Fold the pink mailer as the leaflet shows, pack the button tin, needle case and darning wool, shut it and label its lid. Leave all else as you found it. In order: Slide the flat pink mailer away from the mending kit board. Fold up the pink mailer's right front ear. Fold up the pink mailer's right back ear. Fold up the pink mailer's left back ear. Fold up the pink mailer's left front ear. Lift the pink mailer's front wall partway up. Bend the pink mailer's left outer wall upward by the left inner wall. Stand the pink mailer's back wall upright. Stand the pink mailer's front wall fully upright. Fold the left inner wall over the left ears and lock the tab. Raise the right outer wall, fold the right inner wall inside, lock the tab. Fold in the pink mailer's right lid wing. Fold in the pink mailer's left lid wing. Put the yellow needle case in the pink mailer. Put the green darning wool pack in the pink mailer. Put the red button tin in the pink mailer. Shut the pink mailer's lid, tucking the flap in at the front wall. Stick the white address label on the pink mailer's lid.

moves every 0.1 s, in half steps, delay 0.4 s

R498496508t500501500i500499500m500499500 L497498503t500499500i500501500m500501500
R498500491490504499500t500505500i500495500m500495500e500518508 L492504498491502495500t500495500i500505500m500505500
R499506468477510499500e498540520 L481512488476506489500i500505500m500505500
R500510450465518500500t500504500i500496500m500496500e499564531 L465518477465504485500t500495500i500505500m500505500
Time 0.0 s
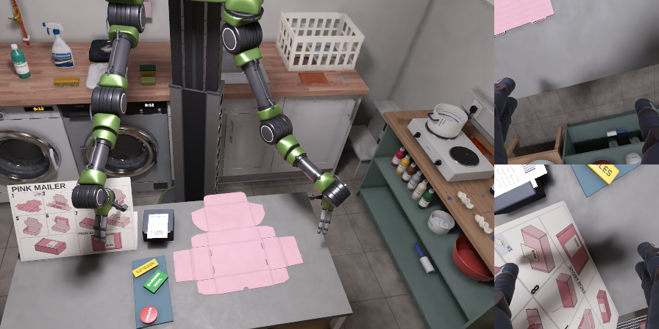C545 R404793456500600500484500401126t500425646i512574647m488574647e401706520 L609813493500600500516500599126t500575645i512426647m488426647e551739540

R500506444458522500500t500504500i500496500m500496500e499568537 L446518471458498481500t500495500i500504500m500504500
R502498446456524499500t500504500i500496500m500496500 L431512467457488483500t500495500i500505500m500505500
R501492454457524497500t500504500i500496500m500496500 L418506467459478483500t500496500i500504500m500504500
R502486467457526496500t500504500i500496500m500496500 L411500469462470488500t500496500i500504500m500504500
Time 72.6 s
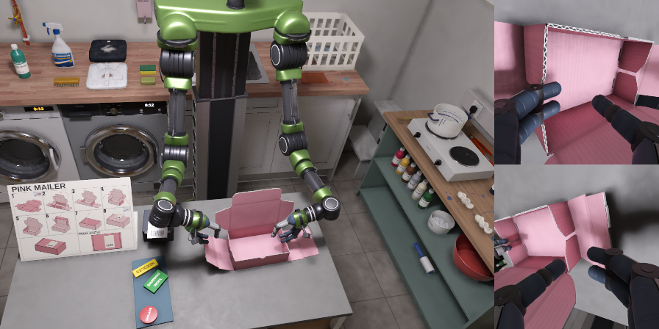C545 R493804453551585509415552493024t500479645i512520647m488520647e452777533 L563820470441579485423439481034t500526645i512475647m488475647e577774561

R470528497501504484500
hold
Li500489502
hold
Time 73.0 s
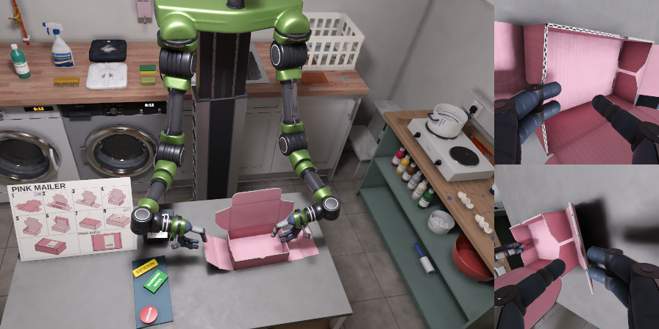C545 R482812451570572503428570499024t500479645i512520647m488520647e447777533 L563820470441579485423439481034t500526645i512475646m488475647e577774561

hold
hold
R494510497502498504500
R488518495503496506500
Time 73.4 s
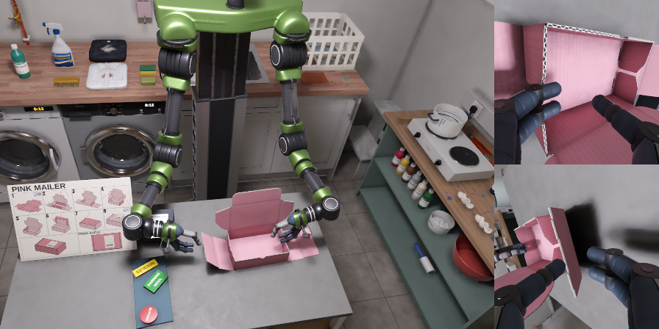C545 R480814451573568502432573499024t500479645i512520647m488520647e446777533 L562820470441579485423439481034t500526645i512475646m488475647e577774561

R488526495503496508500 Li500489503m500491502
R496528499
R512534505500504503500
R526538510497508497500
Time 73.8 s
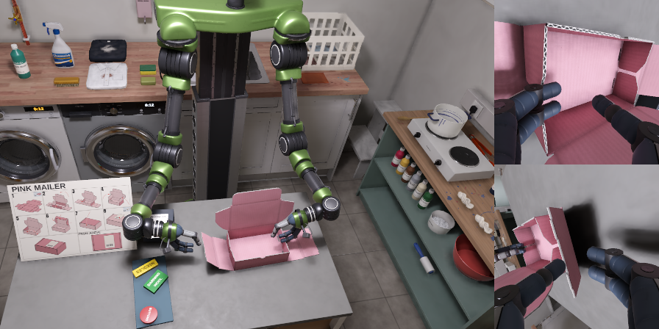C545 R479816451572569504431572499024t500479645i512520647m488520647e446776532 L562820470441579485423439481034t500526645i512475646m488476647e577774561

R534540513497508494500
R536536511497506492500
R537524510498504490500
R541510508497502489500
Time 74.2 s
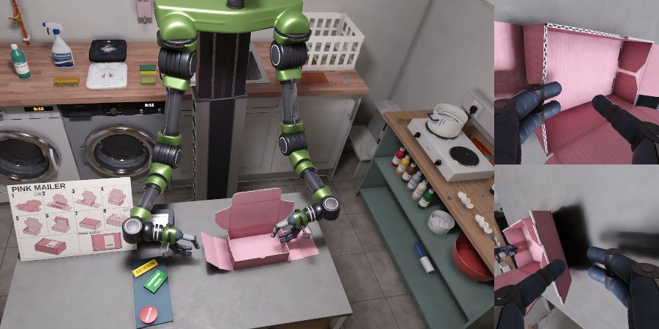C545 R480821451571571503429571500024t500479645i512520647m488520647e446776532 L562820470441579485423439481034t500526645i512475647m488475647e577774561

R561498510498496490500 Li500489501
R578490513498490493500 Lm500491501
R581488513498488496500 L499510504
R574486511499486499500 L499506504
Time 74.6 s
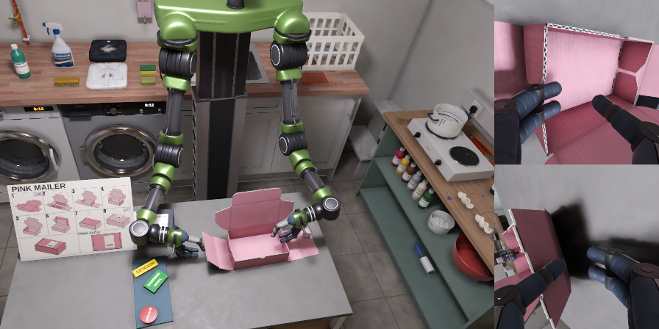C545 R486826452574567500433574501024t500479645i512520647m488520647e448778534 L562820470441579485423439481034t500526645i512475647m488475647e577774561

R560480512499488499500
R548472510500490500500 L496506504
R541468511500490500500
R541470511500490500500
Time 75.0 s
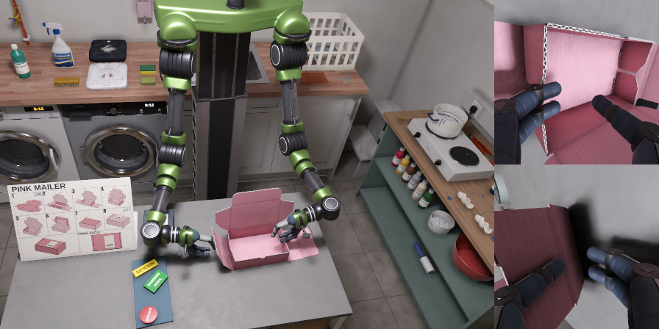C545 R498824454576565504436576497024t500479645i512520647m488520647e451778534 L563820470441579485423439481035t500526645i512474647m488474647e577774561

R542480514500490500500t500499501 Li500493501m500495501
R541490511500490503500t500498501 Li500494501
R539506511499492504500 Li500495501m500496501
R533518509499494507500 Li500496501
